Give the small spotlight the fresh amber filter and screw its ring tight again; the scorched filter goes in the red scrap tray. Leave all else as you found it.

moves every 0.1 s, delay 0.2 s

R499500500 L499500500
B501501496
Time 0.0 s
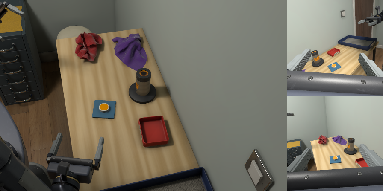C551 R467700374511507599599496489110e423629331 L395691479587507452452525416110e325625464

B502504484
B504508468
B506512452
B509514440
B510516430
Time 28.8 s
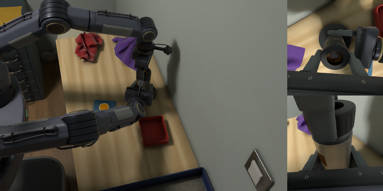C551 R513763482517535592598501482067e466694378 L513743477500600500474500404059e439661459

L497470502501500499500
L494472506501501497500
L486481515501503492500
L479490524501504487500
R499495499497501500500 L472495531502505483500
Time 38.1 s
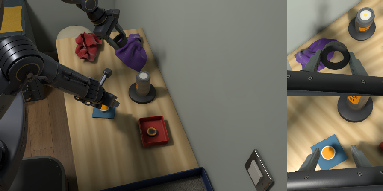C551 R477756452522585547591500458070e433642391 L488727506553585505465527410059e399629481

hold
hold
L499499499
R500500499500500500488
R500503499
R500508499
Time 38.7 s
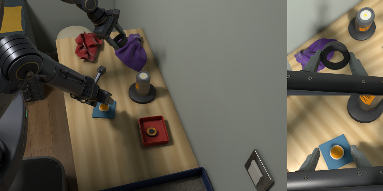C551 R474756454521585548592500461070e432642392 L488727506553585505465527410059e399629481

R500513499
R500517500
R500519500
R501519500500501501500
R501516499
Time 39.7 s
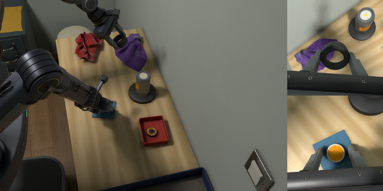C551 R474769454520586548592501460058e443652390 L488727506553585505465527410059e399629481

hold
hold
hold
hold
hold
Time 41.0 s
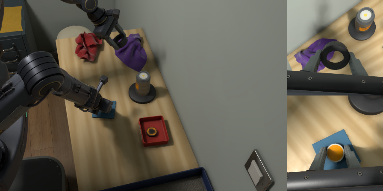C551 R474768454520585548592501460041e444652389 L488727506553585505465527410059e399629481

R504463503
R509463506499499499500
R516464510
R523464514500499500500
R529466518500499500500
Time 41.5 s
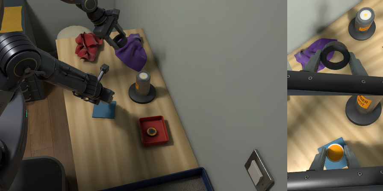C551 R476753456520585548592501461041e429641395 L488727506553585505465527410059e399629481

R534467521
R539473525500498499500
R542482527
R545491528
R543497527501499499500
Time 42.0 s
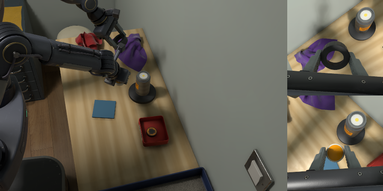C551 R492736466519586548593500463041e424643404 L488727506553585505465527410059e399629481

R535502521501498499500
R526506515
R514509509
R505510503
R500506500
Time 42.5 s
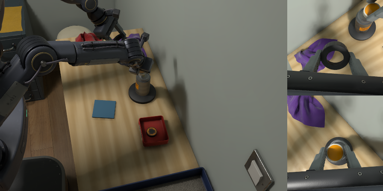C551 R511736478518586548594500466041e436661413 L488727506553585505465527410059e398629481

hold
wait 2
R499499498
R500500497
R500502497
R500504498
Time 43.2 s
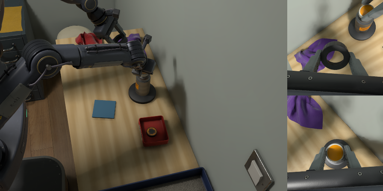C551 R513739479518585549594500465041e438664413 L488727506553585505465527410059e398629481

R499505499
R499504499
R498503498
R499503498
R499503499
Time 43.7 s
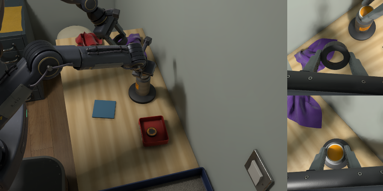C551 R513741479518585549594499465041e438664413 L488727506553585505465527410059e398629481

R499503499
R499503499
R499499499
hold
hold
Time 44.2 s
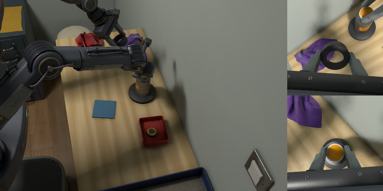C551 R513742478518585549594500465041e439665413 L488727506553585505465527410059e398629481

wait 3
R499499499500500500537
hold
hold
R499499498
hold
hold
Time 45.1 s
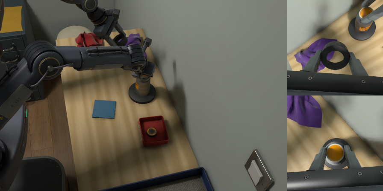C551 R513742479518586549594500465041e438665413 L488727506553585505465527410059e398629481

hold
hold
R499500499501500500500 L500499498
R499504500504499499500 L503500494499499502500
R500508501508498498500 L507501489499498505500
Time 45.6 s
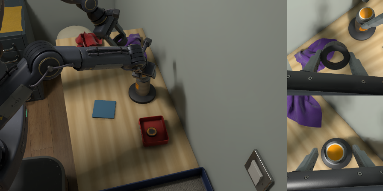C551 R513742478518586549594500465078e438665413 L488727506553585505465527410059e398629481

R500514501513496497500 L514502480498497510500
R500518501517495496500 L521503472497496514500
R499520501519495495500 L526505466497495517500
R499519502519495495500 L527505465497495518500
R499518502518495495500 L527505464496495518500
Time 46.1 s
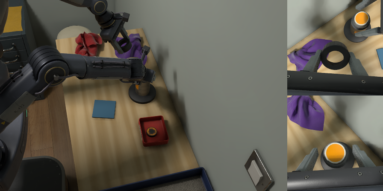C551 R513748479519575563595501470078e445665405 L494728499542591504466519408059e408632473

R499519502519495495500 L527505464496494518500
R499518502519496495500 L525507467497494517500
R499518501518496495500 L522510470498495515500
R499513501515496495500 L514517480498497510500
R498508501511497496472 L506521489499499505500
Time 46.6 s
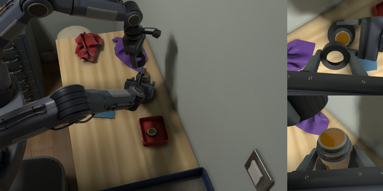C551 R513759481518550585598502478078e462681384 L508731481511599501472504404059e430649460

R498504501506499498500 L501519497
L500514498500500500500
hold
L499502500
hold
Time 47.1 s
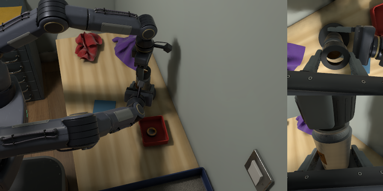C551 R514763481517534592598500481065e467695376 L512740476500600500474500403059e438660458

hold
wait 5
L499500501
hold
hold
hold
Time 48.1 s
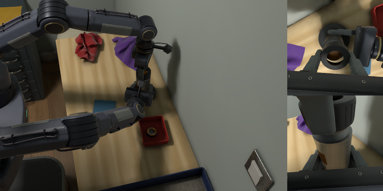C551 R513763481517534592598500482060e467695376 L512741476500600500474500403059e438660458

L499499500
L500500501
L500501502
L499503501
L499503500
L499503499
hold
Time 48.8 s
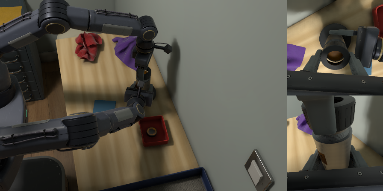C551 R513763481517535592598500482060e467695376 L513742477500600500474500403059e439661459

hold
hold
L499501500500503500500
L499503500500509500500
L499503500500528500500
L499501499500546500500
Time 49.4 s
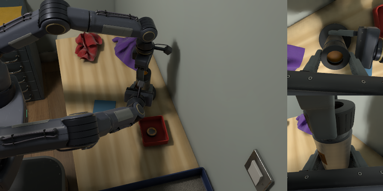C551 R513763481517535592598500482060e467695376 L513743476500600500473500404059e439661459

L499499499500557500500
L499499499500559500500
L498499499500560500500
L498499499500559500500
L498499499500560500500
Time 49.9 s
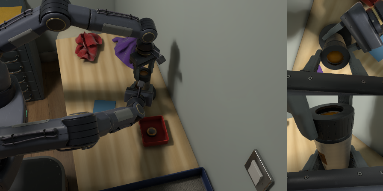C551 R513763481517535592598500482060e467695376 L513744477500600500414500450059e439661463

L498499499500559500500
L498499499500559500500
L497499499500560500500
L497499499500560500500
L497499499500560501500
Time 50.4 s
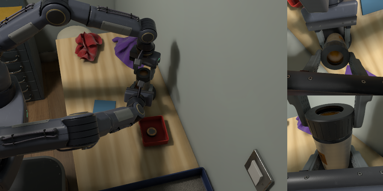C551 R513763481517535592598500482060e467695376 L513744477500600500413500549059e438660469

L497499499500559501500
L497499499500560501500
L497499499500559500500
L497499500500559500500
L497499500500559501500
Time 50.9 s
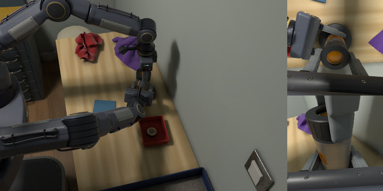C551 R513763481517535592598500482060e467695376 L513744477501600500500500600059e438661476

L497499500500560501500
L497499500501560500500
L497499500500559500500
L497499501500560500500
L497499501501559500500
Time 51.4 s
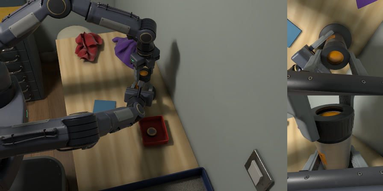C551 R513763481517535592598500482060e467695376 L513745476500600500586500551059e437663481

L498499501500560500500
L498499501500559500500
L498499501500551500500
L498499501500538500500
L499499500500522500500
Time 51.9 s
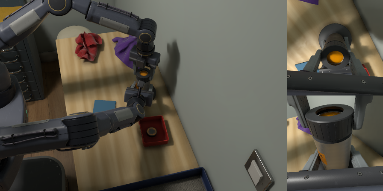C551 R513763481517535592598500482060e467695376 L513745476500600500587500451059e437665486

L499499500500509500500
hold
hold
L499499500500497500510
L499499500500490500508
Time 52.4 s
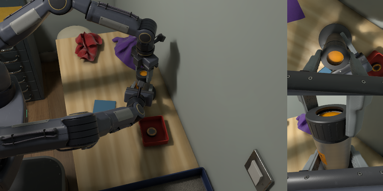C551 R513763481517535592598500482060e467695376 L513745476500600500564500423059e437666488

L499499500500470500500
L499499500500450500500
L499499500500439500500
L498500500500437500500
L498500500500437500500
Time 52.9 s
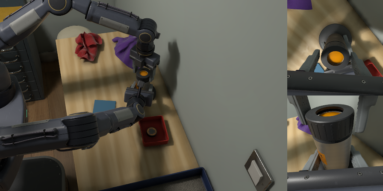C551 R513763481517535592598500482060e467695376 L513745476500600500588500453069e437665486

L499499500500437500500
L499499499500437500500
L499499500500437500500
L499500500500436500500
L499500500500436500500
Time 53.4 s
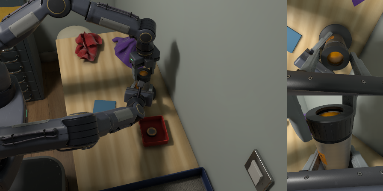C551 R513763481517535592598500482060e467695376 L513745477500600500581500559067e437662481

L499500499500437500500
L498499500500437500500
L499499499500436500500
L499500500500437500500
L499500500500436500500
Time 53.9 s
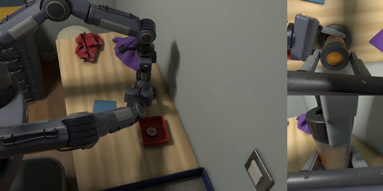C551 R513763481517535592598500482060e467695376 L513745476500600500482500598067e438661475

L499500500500435500500
L499499499500437500500
L499499500500436500500
L498500500500437500500
L498500500500436500500
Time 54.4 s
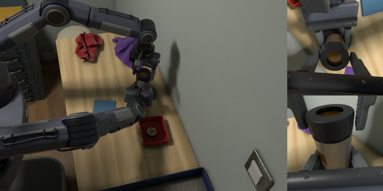C551 R513763481517535592598500482060e467695376 L513745476500600500404500527067e439661468

L499500500500436499500
L499499500500442499485
L499499500500464500500
L499499500500493500500
L499500500500526500500
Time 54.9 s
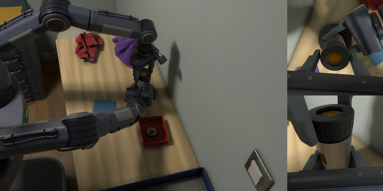C551 R513763481517535592598500482060e467695376 L513745476500600500432500427067e439661462

L498500500500550500500
L498500500500561500500
L498500500500563500500
L498500500500563500500
L498500500500564500490
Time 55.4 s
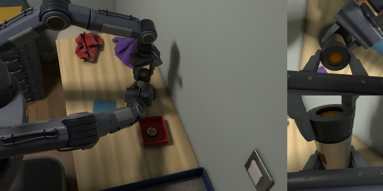C551 R513763481517535592598500482060e467695376 L513745476500600500406500465059e439661465

L498500500500564500500
L498500500500564500500
L497500500500564500500
L497500500500563500500
L497500500500564500500
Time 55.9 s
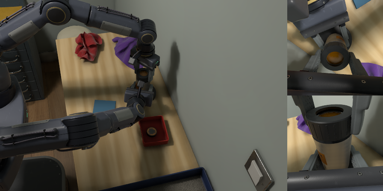C551 R513763481517535592598500482060e467695376 L513745476500600500427500569059e438661472

L497500500500563500500
L497500500500564500500
L497500500500563500500
L497499500500563500500
L497499501501565500500
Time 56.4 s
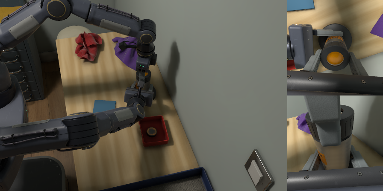C551 R513763481517535592598500482060e467695376 L513745476500600500531500595059e438662478

L497499501501565500500
L498499501501564500500
L498499501501563500500
L498499501500564500500
L498499501500563500500
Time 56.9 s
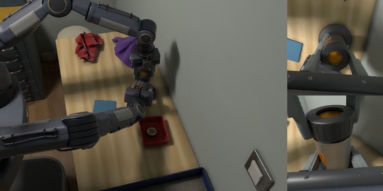C551 R513763481517535592598500482060e467694376 L513746476500600500599500515059e438664484

L498499501500560500500
L498499501500538500500
L498499501500516500500
hold
hold
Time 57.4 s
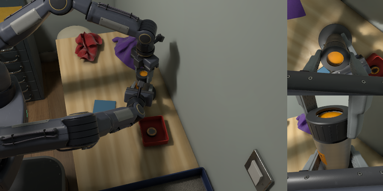C551 R513763481517535592598500482060e467695376 L513746476500600500566500425059e438666488

L498499501500496500510
L498499501500489500508
L498499501500470500500
L498499501500450500500
L499499499500438499500
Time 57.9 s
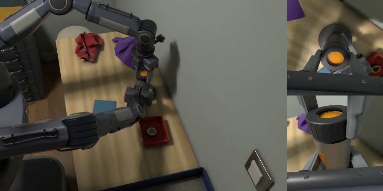C551 R513763481517535592598500482060e467695376 L513746476500600500568500427059e438666488

L499499499500436500500
L499499500500435500500
L499499500500436500500
L499499499500437500500
L499499499500435500500
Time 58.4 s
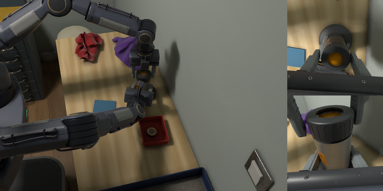C551 R513763481517535592598500482060e467695376 L513746477500600500598500518067e437664483

L499499500500436500500
L499500500500436500500
L499500500500436500500
L499499500500436500500
L499499500500437500500
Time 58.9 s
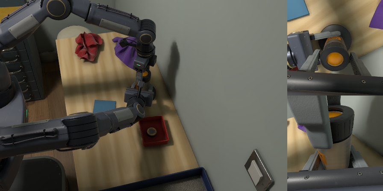C551 R513763481517535592598500482060e467695376 L513746476500600500527500596067e438662478

L499499500500436500500
L499499500500437500500
L499499500500436500500
L499499500500436500500
L499499500500437500500
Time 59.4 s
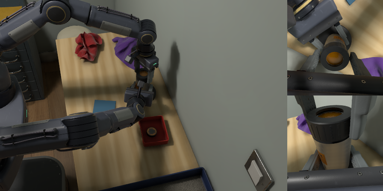C551 R513763481517535592598500482060e467695376 L513746477500600500425500567067e438661471

L498499500500437500500
L498500500500435500500
L499500500500435500500
L499499500501442500485
L499499500501465500500
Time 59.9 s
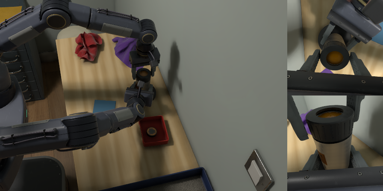C551 R513763481517535592598500482060e467695376 L513746477500600500408500461067e439661465

L499499499500493499500
L499500500500526499500
L498499501500549500500
L498499500500561500500
L498499500500563500500
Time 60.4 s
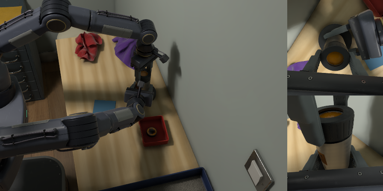C551 R513763481517535592598500482060e467695376 L513746476500600500430500429059e439661463

L498499500500564500490e501502510
L498499500500563500500
L498499500500563500500
L498499500500564500500
L498499500500563500500
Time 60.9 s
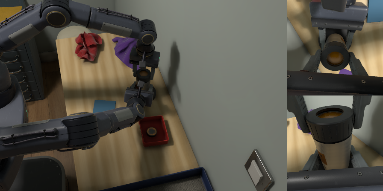C551 R513763481517535592598500482060e467695376 L513746476500600500405500530059e439661468

L498499500500563500500
L497499500500563500500
L497499500500563500500
L497499500500563500500
R499499501 L498499501500564500500
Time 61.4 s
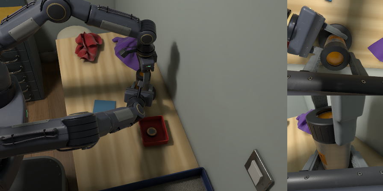C551 R513763481517535592598500482060e467695376 L513746476500600500486500599059e438661475

L498499501500563500500
L498499501500564500500
L498499501500564500500
L498499501500564500500
L498499501500565500500
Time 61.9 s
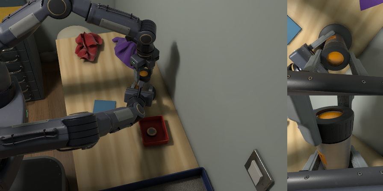C551 R513763481517535592598500482060e467694376 L513746476500600500583500556059e438663481

L498499501500563500500
L498499501500563500500
L498499501500559500500
R499499501 L499499501500538500500
L499499501500516500500
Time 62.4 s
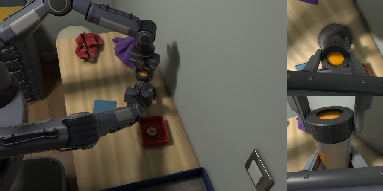C551 R513763481517535592598500482060e467695376 L513746476500600500586500449059e438665486

L499499501500503500500
hold
L499499501500499500510
L499499501500497500508
L499499501500490500500
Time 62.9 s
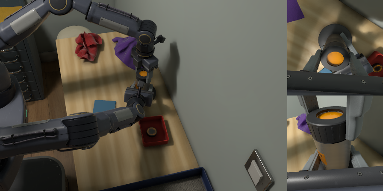C551 R513763481517535592598500482060e467695376 L513746476500600500564500423059e438666488

L499499501500472500500
L499499499500453500500
L499499499500443500500
L499499499500441500500
L498499500500441500500
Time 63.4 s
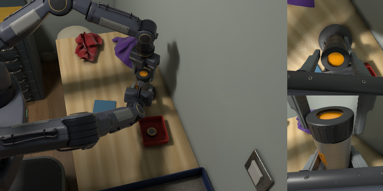C551 R513763481517535592598500482060e467695376 L513746477500600500592500460067e438666486

L498499499500440500500
L499499500500441500500
L499499499500441500500
L499499500500440500500
L499499499500440500500
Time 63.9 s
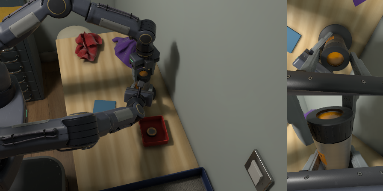C551 R513763481517535592598500482060e467695376 L513746477500600500581500559067e438663481

L499499500500441500500
L499499500500441500500
L498500500500441500500
L499500500500440500500
L499500500500440500500
